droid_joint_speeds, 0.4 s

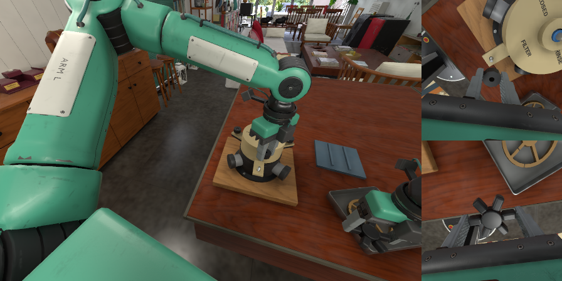R joints 100 57 -95 131 -84 88 -116, 427 -222 145, 1 1 -100, 18 -98 -1, 79. L joints 124 24 -112 111 118 -74 135, 485 49 223, 0 0 -100, 85 -52 0, 29. Torso joints 567. Base. Camera 129 37 558, 66 34 -67, 46 -89 0

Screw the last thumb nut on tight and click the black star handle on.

[0.00, 0.00, 0.00, 0.00, 0.00, 0.00, 0.00, 0.37, -0.12, -0.01, -0.15, 0.08, -0.18, 0.19, 0.06, 1.00, -0.001, 0.000, 0.000, 0.000]
